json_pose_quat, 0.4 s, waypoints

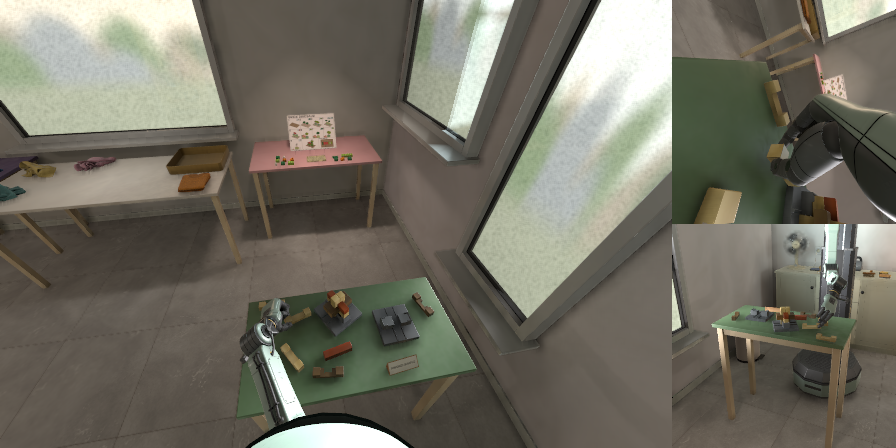R 605 152 804, 26 -46 -85, 91 40 6, 6, tips 20 35 148, 21 74 150, 7 48 77, -14 46 71. Base. Head -4 40. Camera 115 -5 1683, 76 -5 -64, -6 -100 0
{"arm": {"position": [0.605, 0.152, 0.804], "rotation": [0.244, 0.531, 0.801, -0.128], "gripper": 0.006, "thumb": [0.020, 0.035, 0.148], "index": [0.021, 0.074, 0.150], "middle": [0.007, 0.048, 0.077], "ring": [-0.014, 0.046, 0.071]}, "base": [0.000, 0.000, 0.000], "head": [-0.063, 0.699]}

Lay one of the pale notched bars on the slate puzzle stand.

{"arm": {"position": [0.551, 0.083, 0.892], "rotation": [0.223, 0.533, 0.806, -0.131], "gripper": 0.000, "thumb": [0.021, 0.054, 0.143], "index": [0.024, 0.055, 0.144], "ring": [-0.014, 0.045, 0.071]}, "head": [-0.063, 0.702]}
